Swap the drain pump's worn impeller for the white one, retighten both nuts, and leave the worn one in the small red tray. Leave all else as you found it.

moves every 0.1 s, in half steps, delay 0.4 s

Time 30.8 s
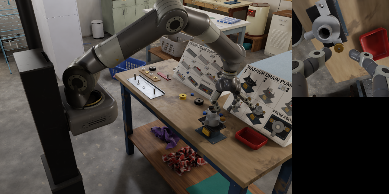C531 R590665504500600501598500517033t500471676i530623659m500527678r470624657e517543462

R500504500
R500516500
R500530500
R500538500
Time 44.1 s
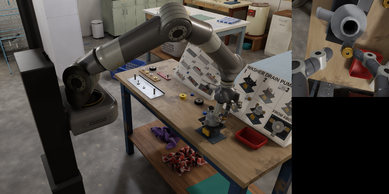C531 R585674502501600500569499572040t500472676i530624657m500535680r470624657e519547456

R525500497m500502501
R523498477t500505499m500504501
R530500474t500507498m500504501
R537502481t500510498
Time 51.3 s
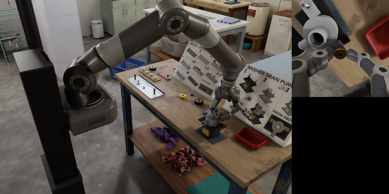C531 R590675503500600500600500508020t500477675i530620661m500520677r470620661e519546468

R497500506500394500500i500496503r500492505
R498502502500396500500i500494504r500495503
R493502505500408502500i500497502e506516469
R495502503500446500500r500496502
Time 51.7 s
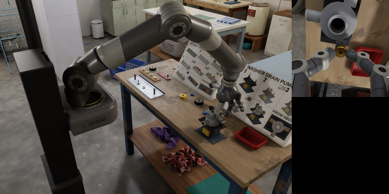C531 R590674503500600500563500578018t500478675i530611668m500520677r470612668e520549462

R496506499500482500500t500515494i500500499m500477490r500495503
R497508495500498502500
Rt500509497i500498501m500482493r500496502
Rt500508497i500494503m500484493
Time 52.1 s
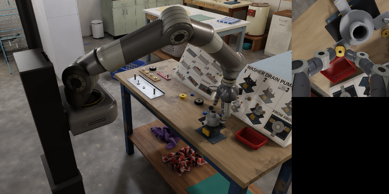C531 R590673504501600500504500600004t500486672i530607671m500513675r470606671e521551456

Rt500507498i500492504m500485494
R497508495t500506498i500494503m500488495r500497501
Rt500504499i500495502m500491496
Rt500502499m500492497
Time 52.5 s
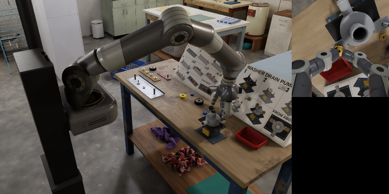C531 R590673504500600500503500600004t500486673i530605672m500513675r470600674e521551456

R497508495500508500500t500498501i500506497m500497499r500508496
R497508495500522500500t500491502i500517490m500506501r500519489
R497510495500558502500t500487503i500525484m500512503r500523485
R496510497500590502500t500485503i500521485m500513503r500519486
R496510497500604502500t500483504m500511502r500511491
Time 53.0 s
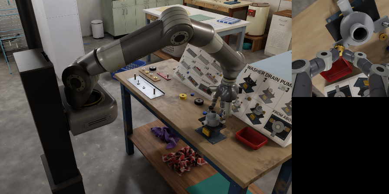C531 R590673504500600500503500600004t500486673i530597675m500513675r470597675e521551456

R498510498500606500500t500486504m500504501e497494520
R502502500500606500500t500495501
R500502500500606500500t500501500m500499500r500501499
R500502502500604500500t500503499
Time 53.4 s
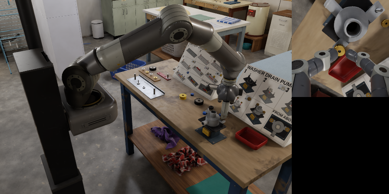C531 R590674503500600500550500587024t500477674i530622660m500524678r470621660e520549460

R500502500500600500500
R500500498500570500500t500502500
R500498500500528500500
R500500500t500501500
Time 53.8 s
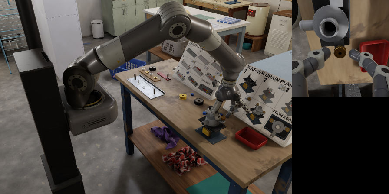C531 R590675503500600500597500522034t500469676i530625657m500527678r470624657e519547466

R500500500500500498500
hold
hold
R498500500500498500500t500502500m500498500
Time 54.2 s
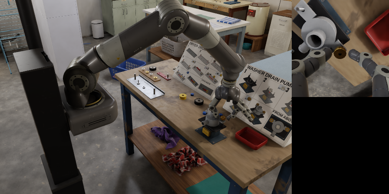C531 R590675503500600500598500480032t500471676i530625657m500526678r470624657e519546469

Rt500505500m500495500
R500500500500498502500t500505500m500495500
R500500500500490502500t500505500m500495500
R500502500500452500500t500502499m500497499
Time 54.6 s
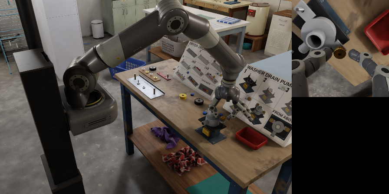C531 R590675503500600500598500481031t500472676i530625657m500526678r470624657e518546469

R500500500500414498500t500508497i500496503m500487495r500496504e506508469
R500500498500396500500t500515494i500493506m500477490r500493506
R500500498500394500500t500518493i500493506m500473488r500493506
R500500502500396500500i500492506r500492506
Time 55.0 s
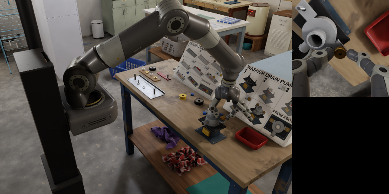C531 R590675503500600500599500489022t500476676i530625657m500522678r470624657e519547468

R498500500500398500500t500518493i500492506m500474488r500492506
R500500500500400500500i500492506r500492506e507518467
R500500500500400500500i500492505r500492505
R500498500500418500500i500492505r500492505
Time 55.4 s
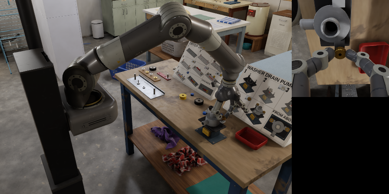C531 R590675503500600500578500563019t500478675i530618662m500519677r470618663e520549461

R500496500500460500500i500492505r500493504
Ri500492504m500473488r500493504
R500496500
Ri500496502r500495502
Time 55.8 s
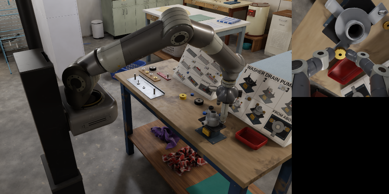C531 R590675503500600500513500599018t500478675i530608670m500519677r470608670e522552455

Ri500495502r500496502
hold
Rr500496502
R500498500
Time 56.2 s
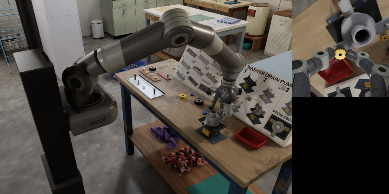C531 R590674503500600500503500600018t500478675i530599674m500519677r470601674e521552455

hold
hold
hold
R500498500
hold
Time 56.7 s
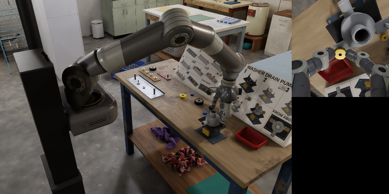C531 R590674503500600500503500600018t500478675i530595676m500519677r470595676e521552455

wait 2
R500482500
R500466500500504500500
R499464494500524500500e491482495
R502476486500546502500
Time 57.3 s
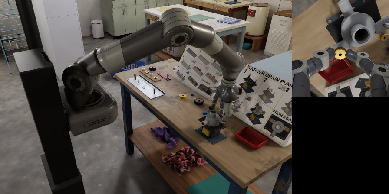C531 R590674503500600500503500600018t500478675i530595676m500519677r470595677e521551455

R508494475500564500500
R509510467500574500500
R507522463500576502500
R510530461500576502500
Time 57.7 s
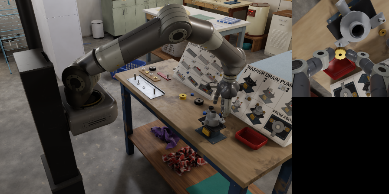C531 R590667502500600500522500598018t500478675i530595676m500519677r470595677e519548454

R512538459500578500500
R510542457500578498500e511518493
R510546457500576498500e511522491
R510550457500576500500e512524498
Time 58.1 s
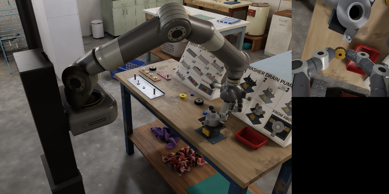C531 R592671494499600500572501570018t500478675i530595676m500519677r470595677e520548455

R509554463500574500500e514528502
R509554465500570500500
R506552469500562500500
R506548473500556498500
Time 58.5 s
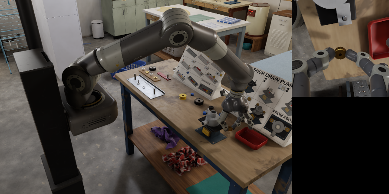C531 R594682484499600500599501517018t500478675i530595676m500519677r470595677e522553454

R505546480500548498500
R502544486500540500500
R501540492498530500500
R501536496498520498500
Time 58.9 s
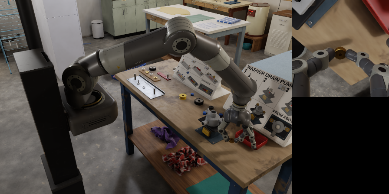C531 R596694477499600501595501468018t500478675i530595676m500519677r470595677e525560455

R500526500
R500518500500502500500
R500508500
R500502500
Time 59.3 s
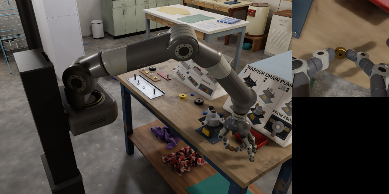C531 R597703475500600500584500446018t500478675i530595676m500519677r470595677e528566457

hold
hold
Rt500509497m500486495
R500500500500498500500t500501500m500499500
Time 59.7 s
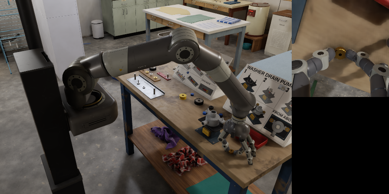C531 R597705475499600500584501445018t500478675i530595676m500519677r470595677e528568457

Rt500498500m500501500
R500496500500498500500t500497500m500502500
R500482500t500496499m500503499
R500462502500498500500t500492500i500509496m500508500r500509496
R497438506500488500500i500517491m500508500r500517491
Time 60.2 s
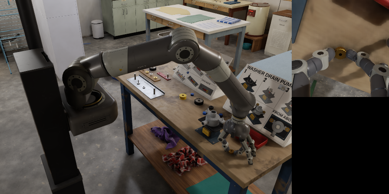C531 R597705475499600500584501446022t500477676i530595676m500522678r470595677e528568457

R492420511500476500500t500494501i500517490r500521487e477444489
R488406527500460500500i500516489r500517488e473438490
R479404546500446500500i500514489r500513490
R471414565500436502500i500511492r500509493
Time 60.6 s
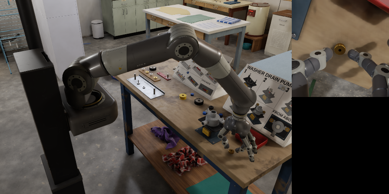C531 R597697476500600500587500450034t500470675i530603673m500528678r470603673e526562457

R465426580500428502500i500507494
R461440587500428502500r500502498
R459452589500432502500r500502498
R462466582500442502500
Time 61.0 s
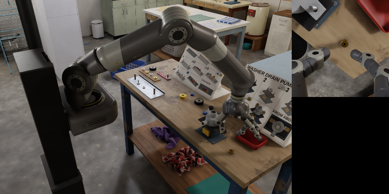C531 R592677485501600500599499486040t500468676i530621660m500530678r470622659e519547457

R470476569500454502500i500503497r500503497
R477484551500468502500i500503497e496496512
R485488536500480500500i500503497
R493494519i500503497r500504496
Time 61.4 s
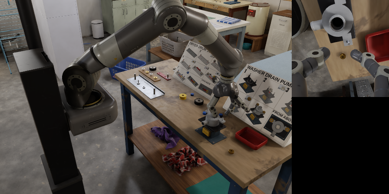C531 R584666504501600500593499537040t500467676i530619662m500530678r470622659e514540462

Ri500503497
hold
R500500498i500505496
Ri500506495
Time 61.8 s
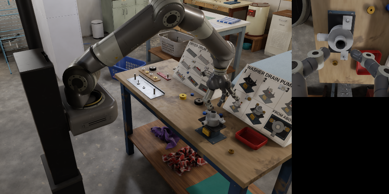C531 R580663512500600500585500553040t500467676i530617664m500530678r470622660e514539464

hold
R500510500i500505496
R500528498500502500500i500505496
R500542498i500505496
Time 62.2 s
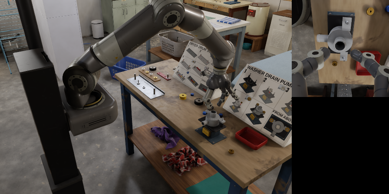C531 R580663512500600500585500552040t500467676i530618663m500530678r470622659e514539464

R500544500i500503497
R498538500
R500528500
R500518500
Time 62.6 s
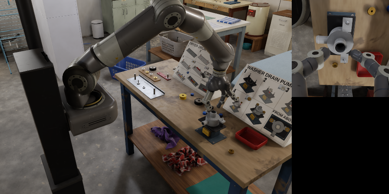C531 R580669512500600500586500551040t500467676i530622659m500530678r470622659e516541465

hold
hold
R498500500
hold
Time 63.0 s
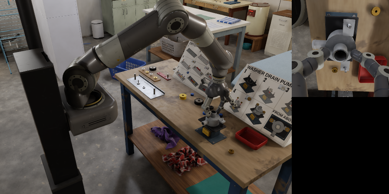C531 R580675512500600500586500551040t500467676i530624657m500530678r470622659e518545466

Rt500509500m500493501r500503497
Rt500511500m500489501
Rt500501500m500499500
R500500500500498500500t500507498i500498502m500490497r500501499
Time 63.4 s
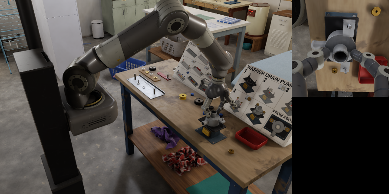C531 R580676512500600500586500551040t500467676i530624657m500530678r470622659e518545466

Rt500515494i500493506m500477490r500499501
R500500500500498500500t500525490m500465484r500495504
R500492500500498500500t500524490i500492506m500466484r500493506
R500478500i500492506r500492506
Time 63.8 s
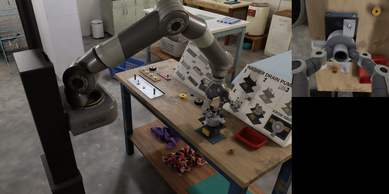C531 R580676512500600500585500552028t500473676i530624657m500525678r470621660e518545466

R500460500i500492506r500493505
R500442500i500492505r500495503
R500440500t500522491i500492505r500499501
R500448500i500492505
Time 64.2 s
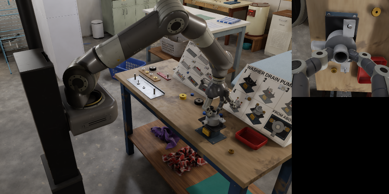C531 R580674512500600500585500553023t500476675i530615665m500523677r470614666e517544465

R500468500i500492505r500503498e491488491
R500486500
hold
R500500500
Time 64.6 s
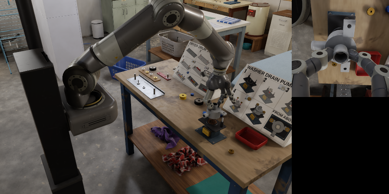C531 R580662512500600500585500553023t500476675i530605671m500523677r470606672e513537465

hold
hold
hold
R500502498
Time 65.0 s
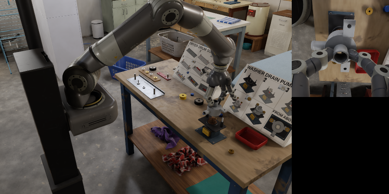C531 R580660512500600500585500553023t500476675i530600675m500523677r470605672e513537464

hold
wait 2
R495486507
R487474518
R474474541
